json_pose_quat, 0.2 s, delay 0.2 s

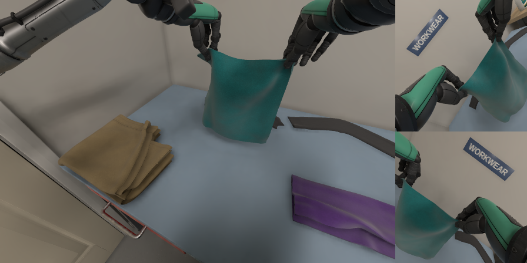R 547 -133 1113, 43 2 -90, 90 -15 42, 0, tips 17 41 125, 22 52 126, 4 48 126, -13 47 122, -28 49 109. L 607 42 1108, 39 -15 -91, -62 69 -38, 0, tips 17 -38 125, 22 -52 126, 8 -49 125, -12 -47 122, -28 -49 109. Base. Head 8 30. Camera 184 13 1222, 73 12 -67, 14 -99 -3
{"right": {"position": [0.547, -0.133, 1.113], "rotation": [0.134, 0.737, 0.639, 0.173], "gripper": 0.000, "thumb": [0.017, 0.041, 0.125], "index": [0.022, 0.052, 0.126], "middle": [0.004, 0.048, 0.126], "ring": [-0.013, 0.047, 0.122], "little": [-0.028, 0.049, 0.109]}, "left": {"position": [0.607, 0.042, 1.108], "rotation": [0.156, -0.368, 0.905, -0.146], "gripper": 0.000, "thumb": [0.017, -0.038, 0.125], "index": [0.022, -0.052, 0.126], "middle": [0.008, -0.049, 0.125], "ring": [-0.012, -0.047, 0.122], "little": [-0.028, -0.049, 0.109]}, "base": [0.000, 0.000, 0.000], "head": [0.139, 0.523]}

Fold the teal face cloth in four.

{"right": {"thumb": [0.021, 0.085, 0.097], "index": [0.018, 0.025, 0.112], "middle": [0.005, 0.035, 0.119]}, "left": {"thumb": [0.021, -0.083, 0.098], "index": [0.018, -0.024, 0.111], "middle": [0.005, -0.038, 0.119], "ring": [-0.012, -0.046, 0.122]}, "base": [-0.005, 0.004, -0.011]}
